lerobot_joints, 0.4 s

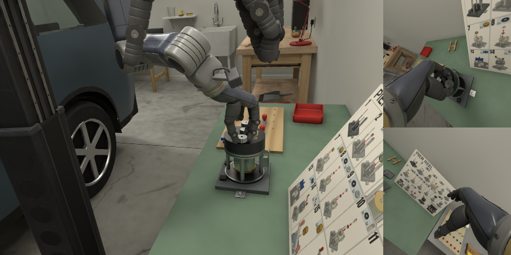R joints 92 49 -53 120 60 -100 1, 368 -394 1248, 0 0 -100, 100 0 0, 96, tips 15 -12 123, 21 106 124, 4 106 125, -13 107 122, -28 104 102. L joints -49 26 -5 68 -35 -93 87, 433 -66 993, 0 -1 -100, -81 -58 0, 16, tips 14 -30 124, 24 -61 125, 6 -62 125, -10 -42 56, -22 -42 51. Torso joints 817. Base. Camera 389 -649 1288, -11 90 -42, 99 8 -8
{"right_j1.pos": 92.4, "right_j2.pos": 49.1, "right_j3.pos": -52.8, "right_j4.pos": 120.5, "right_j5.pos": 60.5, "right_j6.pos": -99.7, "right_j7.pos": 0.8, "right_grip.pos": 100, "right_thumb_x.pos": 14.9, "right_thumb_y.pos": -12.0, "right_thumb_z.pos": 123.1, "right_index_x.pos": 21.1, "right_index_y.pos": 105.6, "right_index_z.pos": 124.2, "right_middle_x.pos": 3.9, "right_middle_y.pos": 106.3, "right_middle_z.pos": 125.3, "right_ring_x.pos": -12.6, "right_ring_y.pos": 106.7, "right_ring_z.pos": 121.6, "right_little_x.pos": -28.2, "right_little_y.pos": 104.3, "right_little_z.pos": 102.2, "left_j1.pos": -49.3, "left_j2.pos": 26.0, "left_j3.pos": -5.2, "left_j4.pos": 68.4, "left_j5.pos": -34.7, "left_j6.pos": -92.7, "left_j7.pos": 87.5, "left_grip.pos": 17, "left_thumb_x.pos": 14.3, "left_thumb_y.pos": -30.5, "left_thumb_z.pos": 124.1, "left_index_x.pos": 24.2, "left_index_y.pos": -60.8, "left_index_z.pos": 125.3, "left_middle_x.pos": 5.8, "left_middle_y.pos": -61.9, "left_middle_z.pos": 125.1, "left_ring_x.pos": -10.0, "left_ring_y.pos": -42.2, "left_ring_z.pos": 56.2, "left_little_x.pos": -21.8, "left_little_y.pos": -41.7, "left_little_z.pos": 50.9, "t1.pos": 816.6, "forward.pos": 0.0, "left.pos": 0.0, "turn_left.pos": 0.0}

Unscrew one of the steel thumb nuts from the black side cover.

{"right_j1.pos": 92.4, "right_j2.pos": 49.1, "right_j3.pos": -52.7, "right_j4.pos": 120.6, "right_j5.pos": 60.5, "right_j6.pos": -99.7, "right_j7.pos": 0.9, "right_grip.pos": 100, "right_thumb_x.pos": 14.9, "right_thumb_y.pos": -12.0, "right_thumb_z.pos": 123.1, "right_index_x.pos": 21.1, "right_index_y.pos": 105.6, "right_index_z.pos": 124.3, "right_middle_x.pos": 3.9, "right_middle_y.pos": 106.3, "right_middle_z.pos": 125.3, "right_ring_x.pos": -12.6, "right_ring_y.pos": 106.7, "right_ring_z.pos": 121.6, "right_little_x.pos": -28.2, "right_little_y.pos": 104.3, "right_little_z.pos": 102.2, "left_j1.pos": -49.7, "left_j2.pos": 27.1, "left_j3.pos": -5.1, "left_j4.pos": 67.0, "left_j5.pos": -34.8, "left_j6.pos": -94.4, "left_j7.pos": 89.5, "left_grip.pos": 1, "left_thumb_x.pos": 17.3, "left_thumb_y.pos": -43.0, "left_thumb_z.pos": 120.6, "left_index_x.pos": 22.7, "left_index_y.pos": -54.4, "left_index_z.pos": 123.4, "left_middle_x.pos": 5.5, "left_middle_y.pos": -55.7, "left_middle_z.pos": 123.1, "left_ring_x.pos": -10.0, "left_ring_y.pos": -42.8, "left_ring_z.pos": 56.1, "left_little_x.pos": -21.4, "left_little_y.pos": -41.7, "left_little_z.pos": 50.8, "t1.pos": 816.5, "forward.pos": 0.0, "left.pos": -0.1, "turn_left.pos": 0.0}
